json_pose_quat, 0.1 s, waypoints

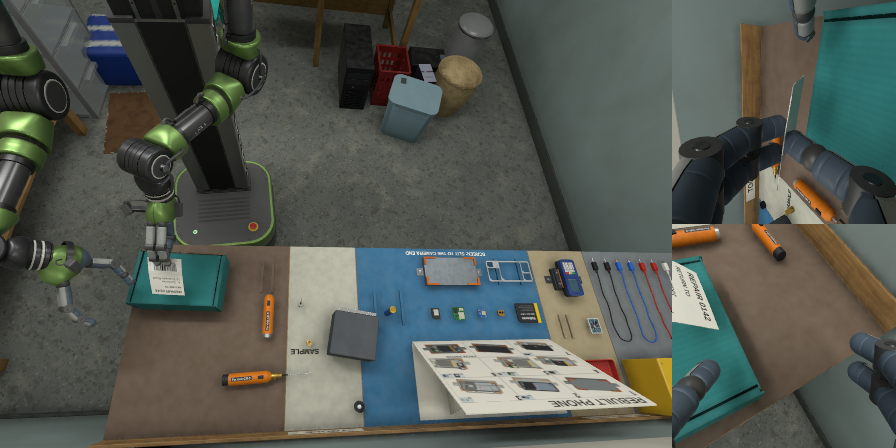R 612 -134 155, 57 48 -67, 79 -55 28, 95, tips 0 -57 145, 12 56 147, -12 55 147. L 538 -15 181, 81 -13 -57, -56 10 -82, 0, tips 0 7 145, 12 -6 146, -12 -7 146. Base. Camera 819 251 958, -38 17 -91, 15 98 12
{"right": {"position": [0.612, -0.134, 0.155], "rotation": [0.067, -0.782, -0.471, -0.403], "gripper": 0.095, "thumb": [0.000, -0.057, 0.145], "index": [0.012, 0.056, 0.147], "middle": [-0.012, 0.055, 0.147]}, "left": {"position": [0.538, -0.015, 0.181], "rotation": [0.300, -0.570, 0.680, -0.350], "gripper": 0.000, "thumb": [0.000, 0.007, 0.145], "index": [0.012, -0.006, 0.146], "middle": [-0.012, -0.007, 0.146]}, "base": [0.000, 0.000, 0.000]}

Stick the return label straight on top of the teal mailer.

{"right": {"position": [0.612, -0.133, 0.154], "rotation": [0.066, -0.782, -0.471, -0.403], "gripper": 0.094, "index": [0.012, 0.055, 0.147], "middle": [-0.012, 0.054, 0.146]}, "left": {"position": [0.543, -0.015, 0.149], "thumb": [0.000, 0.003, 0.143], "index": [0.012, -0.001, 0.144], "middle": [-0.012, -0.002, 0.144]}, "base": [0.000, 0.001, -0.001]}
